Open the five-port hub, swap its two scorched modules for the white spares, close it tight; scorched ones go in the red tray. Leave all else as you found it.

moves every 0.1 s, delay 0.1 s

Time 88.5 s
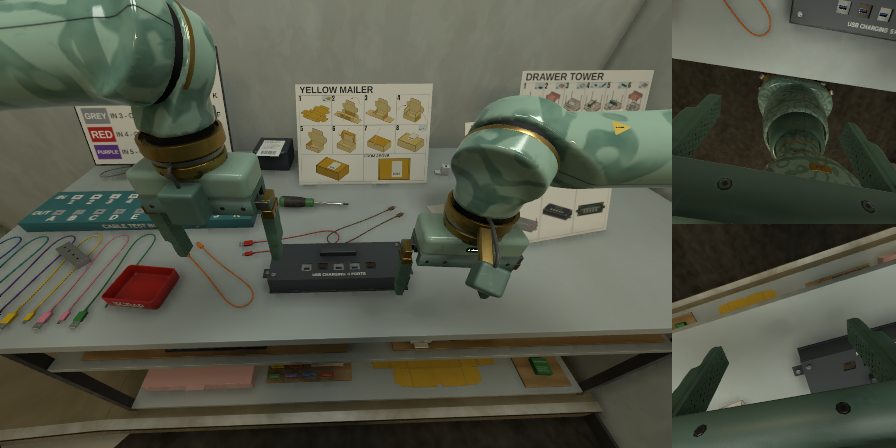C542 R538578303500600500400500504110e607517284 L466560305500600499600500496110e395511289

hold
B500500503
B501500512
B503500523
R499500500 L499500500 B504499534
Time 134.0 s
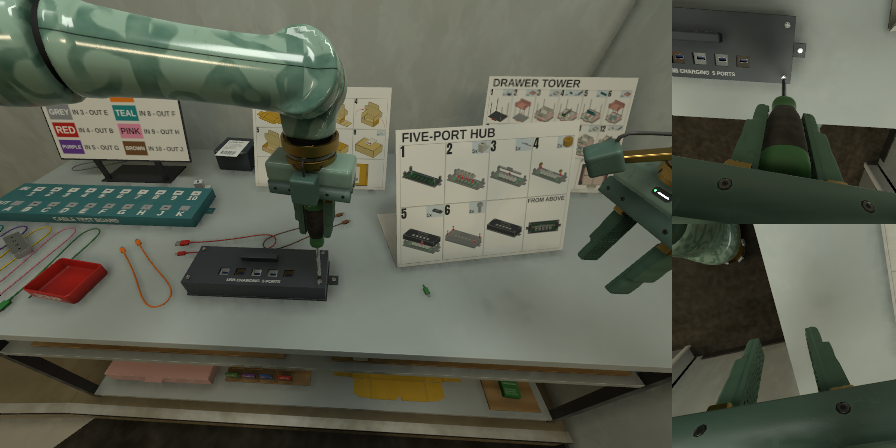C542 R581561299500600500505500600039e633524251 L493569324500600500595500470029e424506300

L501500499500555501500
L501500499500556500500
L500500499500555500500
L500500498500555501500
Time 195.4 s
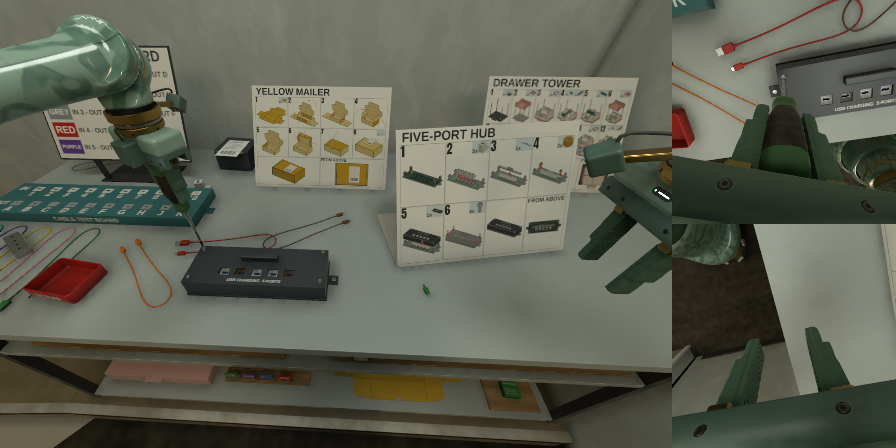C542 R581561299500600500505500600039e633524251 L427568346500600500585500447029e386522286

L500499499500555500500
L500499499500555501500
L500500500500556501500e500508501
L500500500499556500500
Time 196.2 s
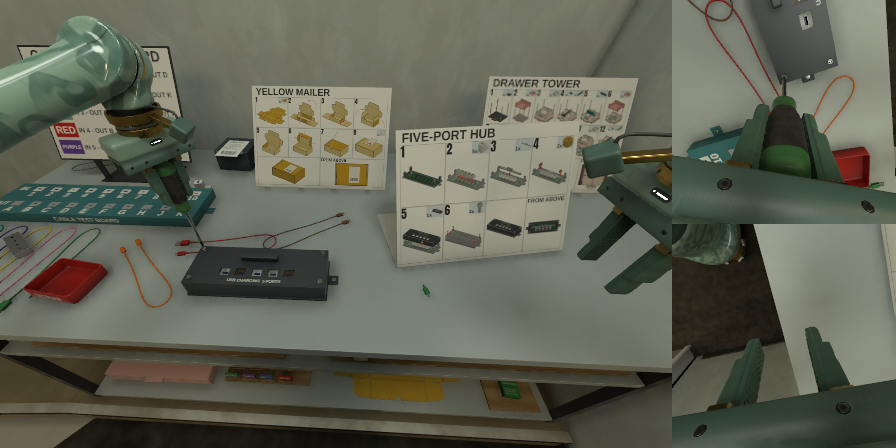C542 R581561299500600500505500600039e633524251 L427569346500600500435500424029e387532288

L500500500500540501500
L500499500500517500500
L500499499
hold
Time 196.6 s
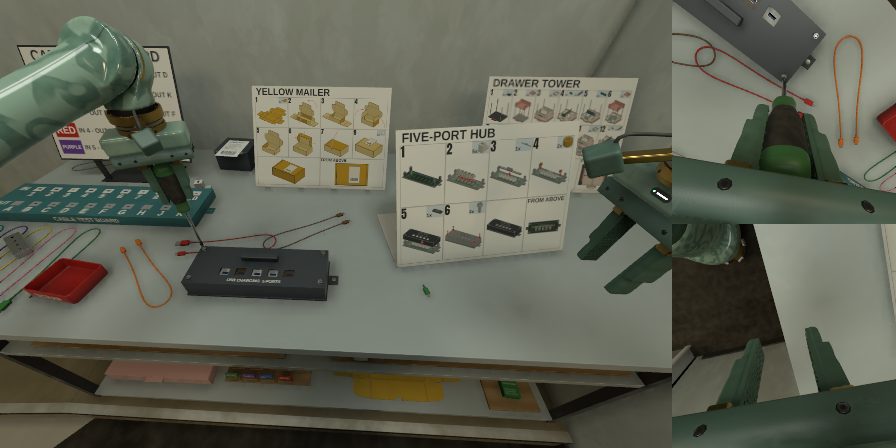C542 R581561299500600500505500600039e633524251 L427569346500600500408500461029e387536289

L500499499500500500500
L500500500
L499502500
L499505500
L500506499
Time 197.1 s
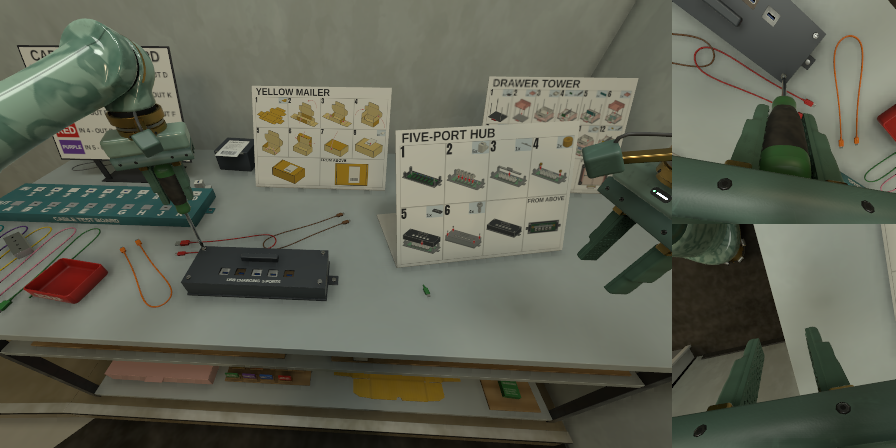C542 R581561299500600500505500600039e633524251 L427570346499600500408500461029e387536289

L500505499500486500500
L500502499500463500500
L500501499500448500500
L500501500500444500500
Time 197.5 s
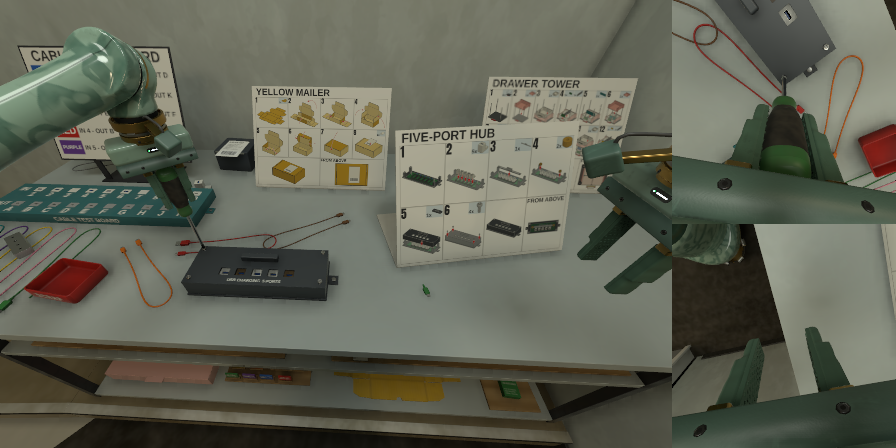C542 R581561299500600500505500600039e633524252 L427571346500600501428500430029e387535289

L500501500500445499500
L500501499501445499500
L500501499501445500500
L501501500500445500500
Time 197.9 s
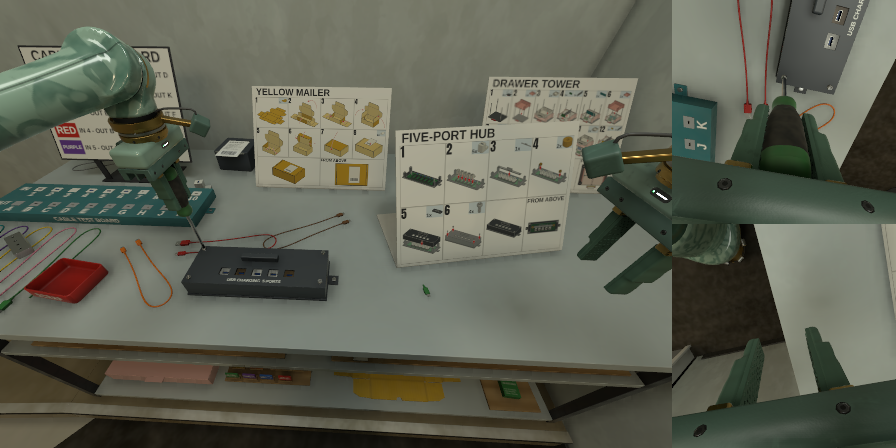C542 R581561299500600500505500600039e633524252 L427571346500600501505501400029e386530287

L501501501500444499500
L500501500501444499500
L500501500501444499500
L500501501501445499500
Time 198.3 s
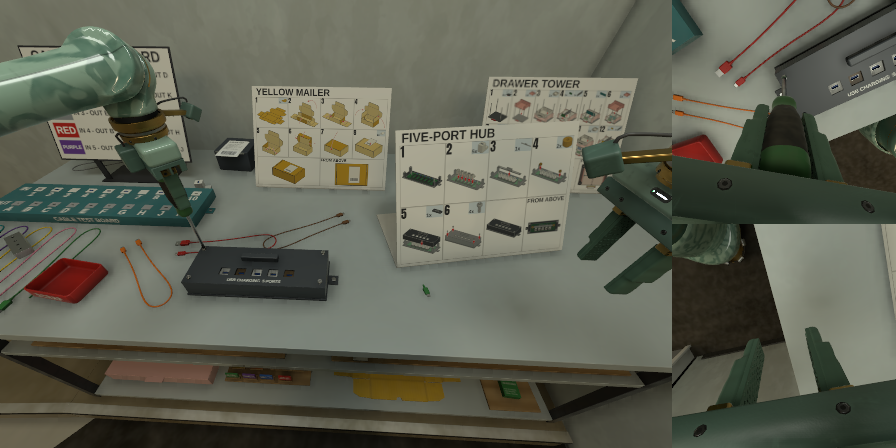C542 R581561299500600500505500600039e633524252 L427571346500600500579500439029e386524287

L501501501500445500500
L501501501501444500500
L500501500501445500500
L500501500501445500500
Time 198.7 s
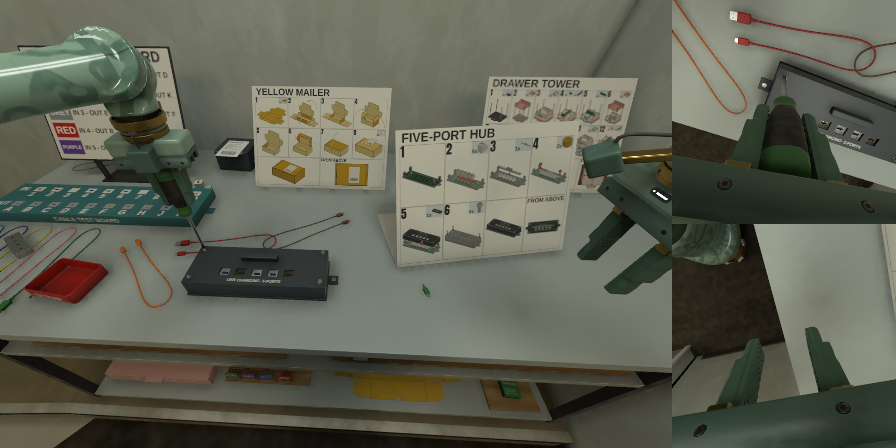C542 R581561299500600500505500600039e633524252 L427571347499600499598501520029e387519286

L500501500501444500500
L500501500501445500500
L499501500501445500500
L499501500501445500500
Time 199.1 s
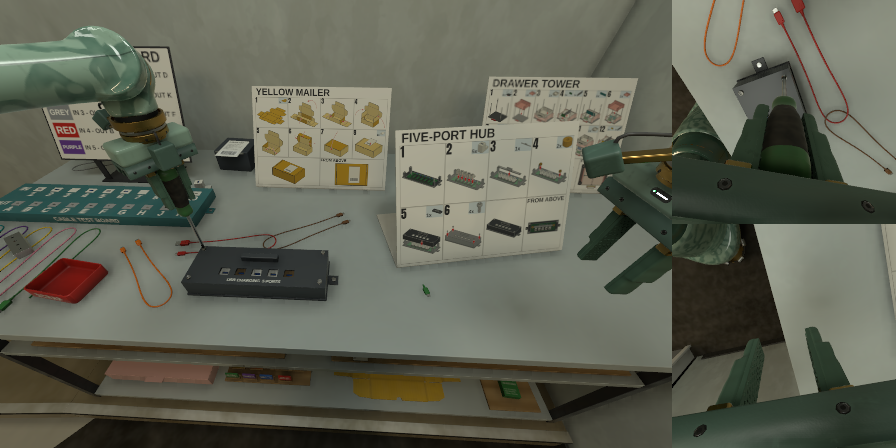C542 R581561299500600500505500600039e633524252 L427571347500600500549500587029e388513285

L500501500501452500500
L500501500501462501500
L500501500500468500500
L500502500500472500500e509483498
